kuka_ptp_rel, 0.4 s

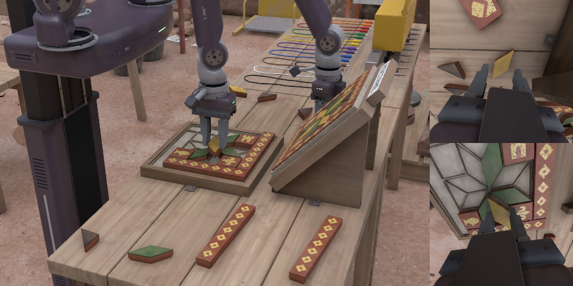R joints -28 34 49 90 -2 7 -61, 341 -42 79, 0 -1 -100, 100 1 0, 33. L joints 3 82 -11 78 0 31 -11, 551 213 56, 0 0 -100, -15 -99 0, 50. Torso joints 849. Base. Camera 847 -1184 711, -36 81 -45, 92 39 -3

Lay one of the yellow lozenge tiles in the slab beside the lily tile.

R: PTP_REL {A1 0.17, A2 0.34, A3 0.06, A4 -0.21, A5 -0.05, A6 -0.18, A7 -0.12}
R: GRIP(22.8)
L: PTP_REL {A1 -0.15, A2 0.38, A3 0.04, A4 -0.41, A5 0.00, A6 0.00, A7 0.15}
